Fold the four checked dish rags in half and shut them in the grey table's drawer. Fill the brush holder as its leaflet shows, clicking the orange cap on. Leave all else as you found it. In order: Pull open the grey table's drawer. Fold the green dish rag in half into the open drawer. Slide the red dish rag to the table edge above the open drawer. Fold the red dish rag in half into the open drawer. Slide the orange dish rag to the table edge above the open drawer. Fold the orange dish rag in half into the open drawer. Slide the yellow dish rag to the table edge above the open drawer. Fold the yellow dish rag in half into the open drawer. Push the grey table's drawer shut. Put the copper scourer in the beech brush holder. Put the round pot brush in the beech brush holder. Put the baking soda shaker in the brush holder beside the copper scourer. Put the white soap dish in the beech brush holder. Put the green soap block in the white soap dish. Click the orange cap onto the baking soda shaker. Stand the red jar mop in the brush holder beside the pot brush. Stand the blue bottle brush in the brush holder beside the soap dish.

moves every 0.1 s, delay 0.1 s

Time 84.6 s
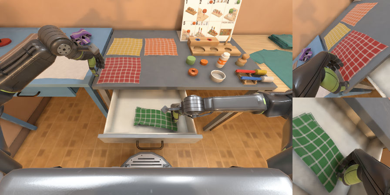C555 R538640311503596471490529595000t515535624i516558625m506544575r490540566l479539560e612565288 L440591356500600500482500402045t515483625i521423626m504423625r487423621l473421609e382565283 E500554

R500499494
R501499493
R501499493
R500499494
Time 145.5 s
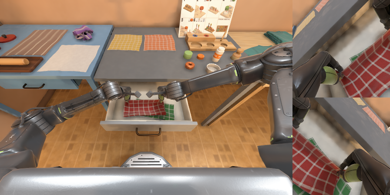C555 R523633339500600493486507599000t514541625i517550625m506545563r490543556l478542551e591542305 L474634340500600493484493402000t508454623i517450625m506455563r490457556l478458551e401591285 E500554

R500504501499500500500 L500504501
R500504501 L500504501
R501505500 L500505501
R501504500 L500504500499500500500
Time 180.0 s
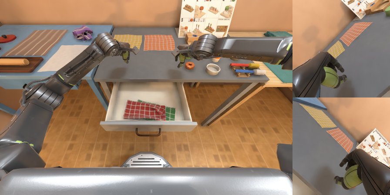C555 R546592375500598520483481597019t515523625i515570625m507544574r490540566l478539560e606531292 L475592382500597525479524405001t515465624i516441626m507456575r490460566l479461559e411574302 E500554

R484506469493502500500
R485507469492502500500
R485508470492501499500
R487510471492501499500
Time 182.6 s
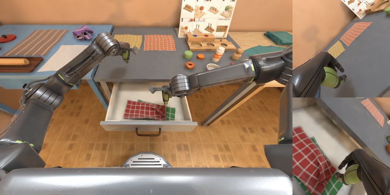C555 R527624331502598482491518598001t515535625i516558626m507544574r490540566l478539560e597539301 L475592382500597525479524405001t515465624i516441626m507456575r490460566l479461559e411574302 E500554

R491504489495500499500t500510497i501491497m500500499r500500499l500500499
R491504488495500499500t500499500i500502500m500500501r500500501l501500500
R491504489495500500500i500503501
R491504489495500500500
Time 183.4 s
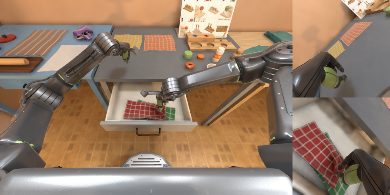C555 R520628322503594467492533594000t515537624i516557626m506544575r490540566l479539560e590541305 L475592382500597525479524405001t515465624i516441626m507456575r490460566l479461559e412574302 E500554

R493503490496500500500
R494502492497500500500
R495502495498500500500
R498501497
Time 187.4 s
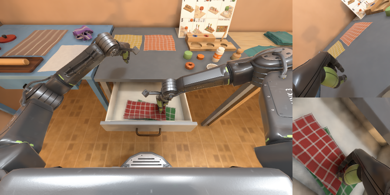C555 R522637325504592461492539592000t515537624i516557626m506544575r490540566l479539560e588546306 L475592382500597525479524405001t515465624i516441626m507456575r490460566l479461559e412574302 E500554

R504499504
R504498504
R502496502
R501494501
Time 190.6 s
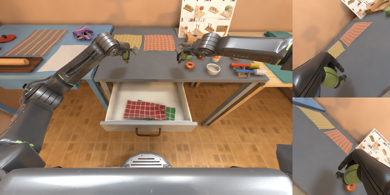C555 R550592381496597523482477596000t515537624i516557626m506544575r490540566l479539560e607533292 L475592382500597525479524405001t515465624i516441626m507456575r490460566l479461559e411574302 E500554

hold
hold
hold
B506495500
B517485500
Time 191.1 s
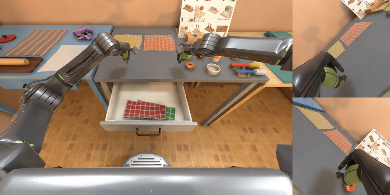C555 R550592381496597523483476596000t515537624i516557626m506544575r490540566l479539560e607533292 L475592382500597525479524405001t515465624i516441626m507456575r490460566l479461559e411574302 E500554

B529475500
B537467499
B542463499
B543462499
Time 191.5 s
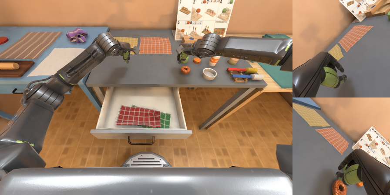C554 R549594389496597523482477596000t515537624i516557626m506544575r490540566l479539560e604535297 L474594389500597525480524405001t515465624i516441626m507456575r490460566l479461559e409576306 E500554

R498497498 B540465500
B534470500
B525479500
B513489499
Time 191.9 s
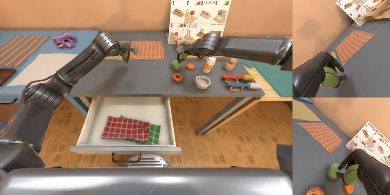C554 R548592388495597523480477595000t515537624i516557626m506544575r490540566l479539560e606533298 L473592387499597524481524405001t515465624i516441626m507456575r490460566l479461559e410574303 E500554

hold
hold
hold
hold
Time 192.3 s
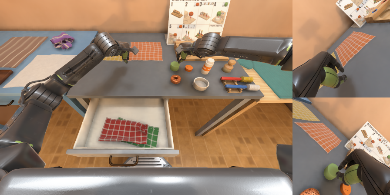C555 R547594383495597523481476595000t515537624i516557626m506544575r490540566l479539560e606536295 L471594383500597525481524405001t515465624i516441626m507456575r490460566l479461559e410577302 E500554

R502503502500500500500 L503501503500500500500
L501500501
hold
hold
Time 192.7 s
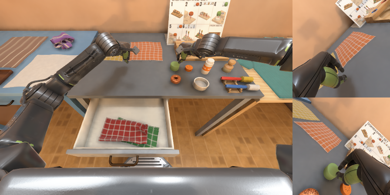C555 R547595384495597523481476595000t515537624i516557626m506544575r490540566l479539560e606536296 L472595384500597525481524405001t515465624i516441626m507456575r490460566l479461559e411577302 E500554

hold
R499499499t500498500i499502500 Lt500501500i500499500
R497499500t500486501i499514500 L500499500t500513500i499487500
R494499501499500500500t500474501i499525500 L499499501499500500500t500525500i499475500
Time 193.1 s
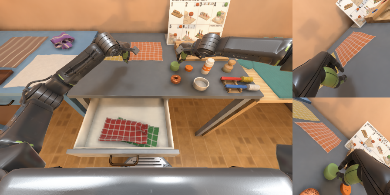C555 R547595384495597523481476595001t515535624i516558625m506544575r490540566l479539560e606536296 L472595384500597525481524405002t515466624i516441625m507456575r490460566l479461559e411577302 E500554

R491499502498500499500t500466500i499533500 L499499502498500500500t500534500i499467500
R489499502498500499500t500467499i500532499 L499499502497499500500t500534499i500466498
R487499503497501500500t500476498i500523498 L498499503497499500500
R486500503497501500500t500487498 L498500503497499500500t501512498
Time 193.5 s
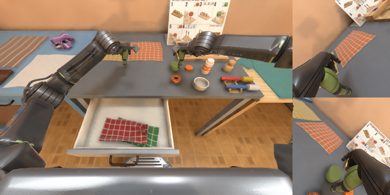C555 R543595385496598521481479596061t515496625i515599626m506544575r490540566l479539560e603535298 L472595385500598521482521404063t515506625i515399625m507456575r490460566l479461559e412576303 E500554

R487500504497501499500 L499501504497499499500t500504499
R487500504497500499500 L499501504497499499500
R488500505497500499500 L498500504497500500500
R488501504497501499500 L498501504497500500500
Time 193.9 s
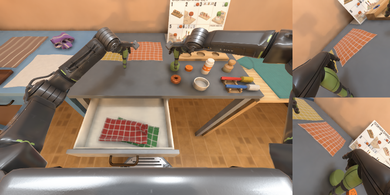C555 R538596387497599515481484597071t515488623i515604624m506544575r490540566l479539560e598535302 L471596387500599517483516403072t515512623i515394624m507456575r490460566l479461559e414575304 E500554

R489501504497501499500 L499502505497499500500
R489501505497501500500 L499502505497499500500
R490501505497500500500 L499502505497499500500
R491502505497500499500 L499502505497499500500
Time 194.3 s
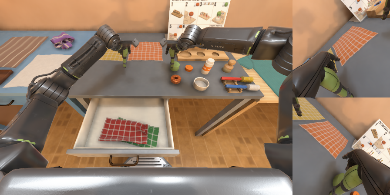C555 R533597390498599511482489598071t515488623i515604624m506544575r490540566l479539560e592535306 L471597389500599512484512402072t515512623i515394624m507456575r490460566l479461559e416574306 E500554

R491502505498501499500 L499502505497499500500
R492502505498501499500 L499502505497499500500
R493502506497501499500 L499503506497499500500
R493502506497500500500 L499503506497500500500
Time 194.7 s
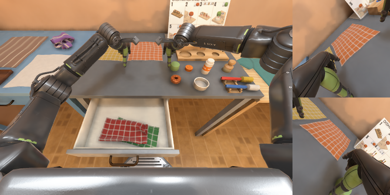C555 R530598392499600506483494598071t515488623i515604624m506544575r490540566l479539560e586536309 L471599391500600507486507401072t515512623i515394624m507456575r490460566l479461559e419573307 E500554

R494502505497500500500 L500503506497500500500
R496502505497501499500 L500502505497499500500
R496502506 L500503505498499500500
R496503506499500500500 L499504506499500500500
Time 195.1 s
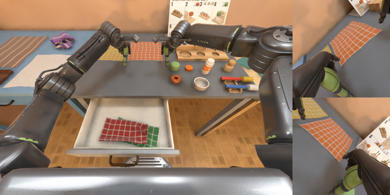C555 R527600395500600501484499599071t515488623i515604624m506544575r490540566l479539560e580537311 L470600394500600502486502401072t515512623i515394624m507456575r490460566l479461559e422571309 E500554

R496505506 L499505507499500500500
R497505506499500500500 L499505506499500500500
R496505506499500500500 L500505506499500500500
R497506506499500500500 L499506507499500500500
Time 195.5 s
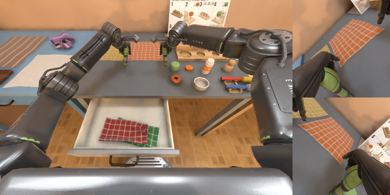C555 R526602398500600500484500599071t515488623i515604624m506544575r490540566l479539560e576540313 L470603397500600500486500401072t515512623i515394624m507456575r490460566l479461559e426571310 E500554

R497507507499500500500 L500506508499500500500
R498507508 L500507508499500500500
R497508508499500500500 L500507508
R498507508 L500507507499500500500
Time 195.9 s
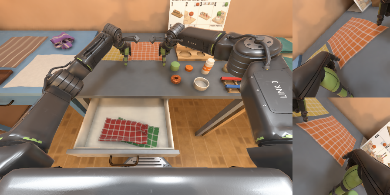C555 R525606401500600498484502599071t515488623i515604624m506544575r490540566l479539560e571544314 L470607401500600498486498401072t515512623i515394624m507456575r490460566l479461559e430570311 E500554

R498507506499500500500 L499507507
R499506506 L500506506
R500506504 L500505505500500500500
R500504502500500500500 L500503503
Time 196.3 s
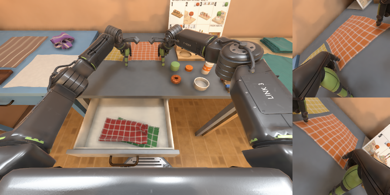C555 R524609405500600496484504599071t515488623i515604624m506544575r490540566l479539560e565548315 L470610404500600497486497401072t515512623i515394624m507456575r490460566l479461559e435569312 E500554

R500501500 L499501501
R500499499
hold
hold
hold
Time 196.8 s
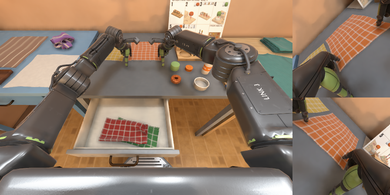C555 R524610406500600496484504599071t515488623i515604624m506544575r490540566l479539560e563550316 L470611405500600497486497401072t515512623i515394624m507456575r490460566l479461559e437568313 E500554

L500499498
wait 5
R501499498 L500499498
R501500498 L500500498
L500501498
R500501498 L500501498
L500501498
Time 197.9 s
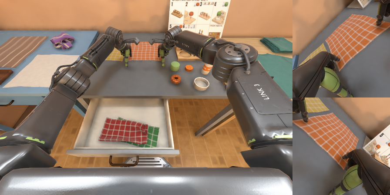C555 R524610406500600496484504599071t515488623i515604624m506544575r490540566l479539560e563550316 L470612405500600496486497401072t515512623i515394624m507456575r490460566l479461559e436568312 E500554

R500501498
R500500498 L500500499
R500500498 L500501499
R500500498
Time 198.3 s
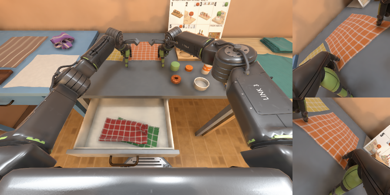C555 R524611406500600496484504599071t515488623i515604624m506544575r490540566l479539560e563550316 L470613405500600496486496401072t515512623i515394624m507456575r490460566l479461559e436569312 E500554

R500501498 L500500498
L500500498
R500500498 L500501498
R500500498 L500501498
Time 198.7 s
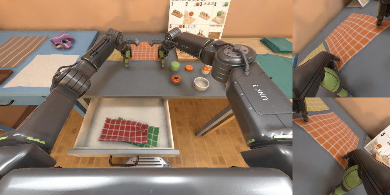C555 R524612405500600496484504599071t515488623i515604624m506544575r490540566l479539560e563551316 L470613405500600496486497401072t515512623i515394624m507456575r490460566l479461559e437569312 E500554

hold
R500500498i500502499 L500500498
hold
Ri500503499
L500499498499500500500i501500500
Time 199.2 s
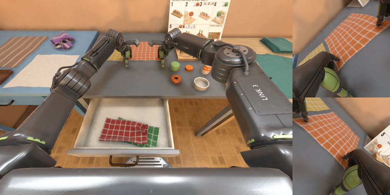C555 R524612406500600496484504599071t515488623i515603624m506544575r490540566l479539560e563551316 L470614405500600497486497401072t515512623i515394624m507456575r490460566l479461559e436569312 E500554

Ri500504499
hold
R500499498i501502499 L500500498
R501500495i501503499 L500501495
R501501491 L500501491
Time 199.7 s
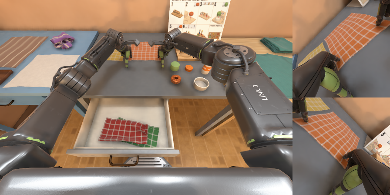C555 R524613405500600496484504599072t515488623i515605624m506544575r490540566l479539560e563551316 L470614405500600496486496401072t515513623i515395624m507456575r490460566l479461559e437569312 E500554

R500500488 L500501488
R500499486 L500501485
R501500484i500498501 L500500483
R500500482i500497501 L499500482
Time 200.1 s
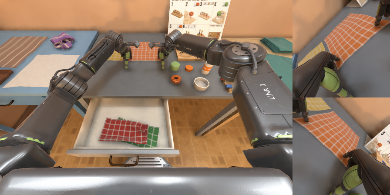C555 R524613402500600497484503599074t515488623i516609622m506544575r490540566l479539560e568549315 L470614401500600497486497401073t515513623i515394623m507456575r490460566l479461559e432572311 E500554

R500500482i500496502 L498501482
R499500482i500495502 L498501482i500501500
R499500482i500494502 L498501482i500502501
R498501482i500494502 L498501481
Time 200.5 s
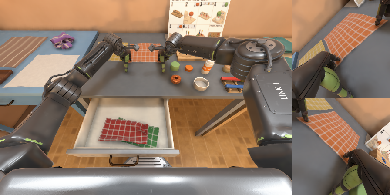C555 R524613395500600497484503599074t515488623i515609622m506544575r490540566l479539560e575545314 L470614395500600497486497401073t515513623i515394623m507456575r490460566l479461559e425576308 E500554

R498501482 L498501481
R498500482i501494502 L497501482
R498500483i501493503 L497501484
R498501485 L497501485i500505501
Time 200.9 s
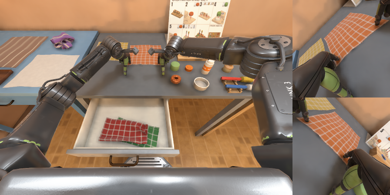C555 R523613388500600497484503599073t515488623i515608623m506544575r490540566l479539560e579542312 L469614388500600497486497401074t515513623i515392623m507456575r490460566l479461559e420580305 E500554

R498501488 L497501487
R498501490i501492503 L497501490i500506502
hold
Ri501492503
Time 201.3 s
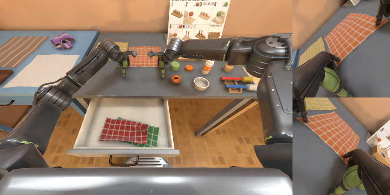C555 R522613383500600497484502599073t515488623i515607623m506544575r490540566l479539560e581541311 L468614383501600497486498401072t515513623i515395624m507456575r490460566l479461559e416581303 E500554

hold
hold
B498500500
B488499500
B473499500
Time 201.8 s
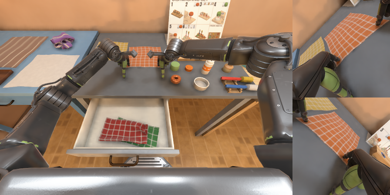C555 R522613383500600498484502599072t515488623i515606624m506544575r490540566l479539560e582541311 L468614383501600497486497401072t515513623i515395624m507456575r490460566l479461559e416581303 E500554

Ri501491503 B459498500
Ri501489504 Li501506502 B450498499
Ri501489504 B450498499
Li501502500 B458498500
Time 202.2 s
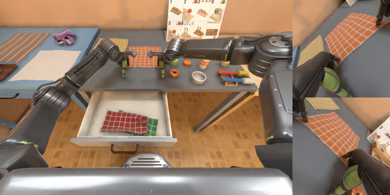C555 R521611380500600498484502599072t515488623i515605624m506544575r490540566l479539560e580539307 L466612380501600497486498401072t515512623i515396624m507456575r490460566l479461559e413580300 E500554

Li501498499 B472498500
Ri500498501 Li500496498
Ri500499500 Li500495498
L500503503i501495498
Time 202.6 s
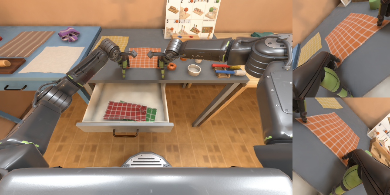C554 R523612384500600497485502599070t515488623i516602625m506544575r490540566l479539560e581541313 L469613384500600497485497401070t515512623i515398625m507456575r490460566l479461559e416581306 E500554

Ri500504499 Li501490496
Ri500509498 Li501487495
Ri500511497 Li501486494
Ri500511497 Li501487494
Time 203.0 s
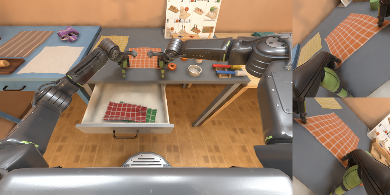C555 R520614380500600498484502599068t515488623i515597626m506544575r490540566l479539560e579542308 L466615379501600497486497401070t515512623i515400625m507456575r490460566l479461559e414582300 E500554

Ri500511496 Li500488494
Ri500512496 Li500489495
Ri500511496
R500499500500500500500i500511496 L500499500500500500500
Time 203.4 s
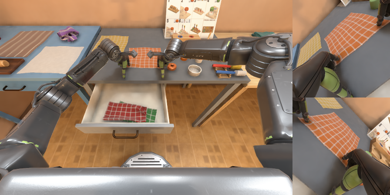C555 R520614379500600497484503599070t515488623i515601625m506544575r490540566l479539560e579542308 L466615379501600497486497401074t515512623i515391622m507456575r490460566l479461559e414582300 E500554

Ri501508497 Li500495497
Ri501504498 Li500496498
Ri500497501 Li500497498
Ri499495502 Li500498498
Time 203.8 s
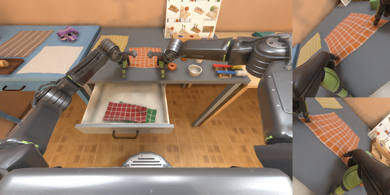C555 R522612381500600497485503599075t515488623i516612621m506544575r490540566l479539560e580540309 L468613382501600497485497401075t515513623i515389622m507456575r490460566l479461559e414580302 E500554

R500499498i499496502 L500499498i500499499
R500500496 L500500496i500499499
R500501493i500498501 L499500493i500499499
R499501490 L498501490i500500499
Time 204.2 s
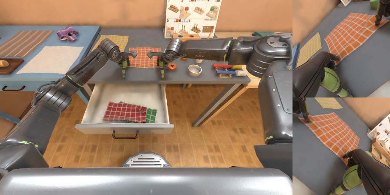C555 R521612381500600497485502599073t515488623i515607623m506544575r490540566l479539560e580540308 L468613381501600497485497401075t515513623i515390622m507456575r490460566l479461559e414581302 E500554

R498500488 L498501488
R497500486i501496502 L497500487i500501500
R497501486 L496500486
R496501486i501496502 L496501486i500501500
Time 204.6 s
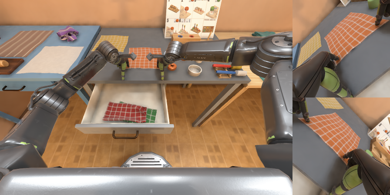C555 R521612376500600498485502599073t515488623i515607623m506544575r490540566l479539560e582539308 L467613377501600497485498401075t515513623i515390622m507456575r490460566l479461559e411582300 E500554

R495500486i501495502 L495501486i500501500
R494500487i501494502 L495501487i500502500
R495501488i501495502 L494501488
R494501488 L494501488
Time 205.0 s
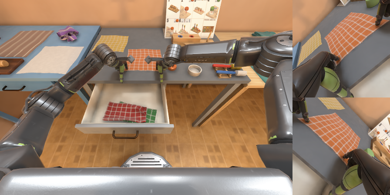C555 R519612371500600498485502599072t515488623i515606623m506544575r490540566l479539560e583538307 L465613372501600498485498401074t515513623i515391622m507456575r490460566l479461559e407583297 E500554

R493501488 L493501488i500502500
R492501489i501494502 L492501488
R492501488i502494502 L492501488
R491501488 L492501488
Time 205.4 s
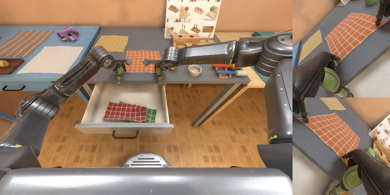C554 R517612370500600498485502599073t515488623i514606623m506544575r490540566l479539560e584538310 L463613370501600498485498401074t515513623i516392623m507456575r490460566l479461559e404584297 E500554

R491501489 L491501488i499501500
R490501489 L490501489
R489501489 L490501489
R489501489 L490502489
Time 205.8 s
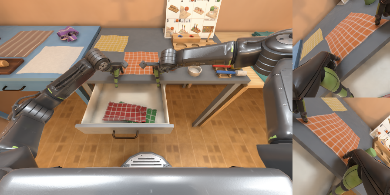C555 R513612364500600498485501599072t515488623i515605624m506544575r490540566l479539560e582537308 L459613363501600498484498401073t515513623i516393623m507456575r490460566l479461559e399584291 E500554

R489501490 L489501490i498500499
R488500490 L488501490
R487501490 L488501490
R487501491i502496501 L487501490
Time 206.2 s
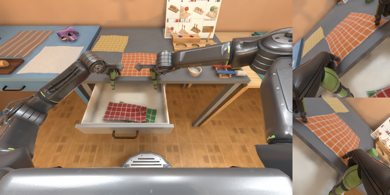C554 R509612363500600498485501599072t515488623i515605624m506544575r490540566l479539560e580537312 L455613362501600498485498401073t515513623i516393623m507456575r490460566l479461559e395584290 E500554

R487501491i503496501 L487501491
R486500491i503497501 L487501491
R486500491 L486501491
R485501492i502496501 L485501492
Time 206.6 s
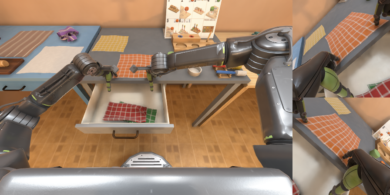C555 R504612357500600498485502599071t515488623i516604624m506544575r490540566l479539560e576537310 L450613356501600498484498401073t515513623i515393623m507456575r490460566l479461559e390584283 E500554

R485501493i501495502 L485501493
R486501494i501494502 L486501493
R487501494i501493502 L487501494
R489501495i502492502 L490501495i498499499
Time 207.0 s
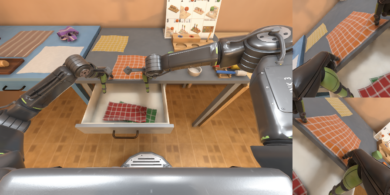C555 R497614352500600498484502599071t515488623i515603624m506544575r490540566l479539560e571539310 L443615351501600498485498401073t515513623i515393623m507456575r490460566l479461559e385584275 E500554

R491501496 L492501496
R494501497i502493502 L495501498
Ri502493502
hold
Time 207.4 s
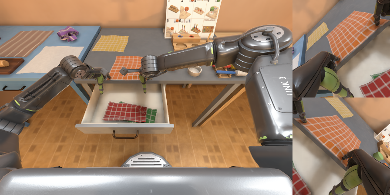C555 R494614351500600499484501599069t515488623i515599625m506544575r490540566l479539560e568539310 L440615349501600498485498401073t515513623i515393623m507456575r490460566l479461559e383584273 E500554

Li499498498
Ri503494502
hold
Ri503494501
Ri503495501
